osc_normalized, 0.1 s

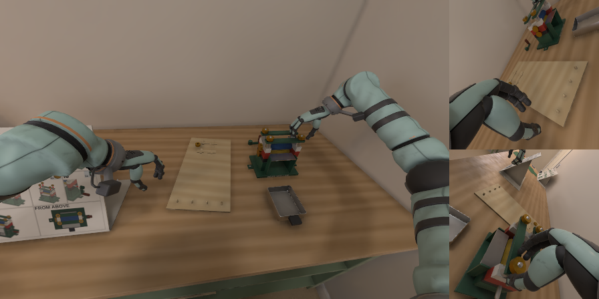R 552 -421 176, 1 0 -100, 41 91 1, 35, tips 13 16 105, 20 63 105, 5 63 105. L 461 85 161, 0 0 -100, -76 65 0, 30, tips 12 -18 105, 20 -61 105, 5 -61 105. Base. Camera 176 -23 475, 75 -22 -63, -24 -97 4

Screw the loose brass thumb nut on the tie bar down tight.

[-0.002, 0.000, 0.001, 0.000, 0.000, 0.000, 0.14, 0.000, 0.000, 0.000, 0.000, 0.000, 0.000, 0.000, 0.000, 0.000, -0.004, 0.001, 0.002, 0.000, 0.000, 0.000, 0.26, 0.000, 0.000, 0.000, 0.000, 0.000, 0.000, 0.000, 0.000, 0.000, 0.000, 0.000, 0.000]
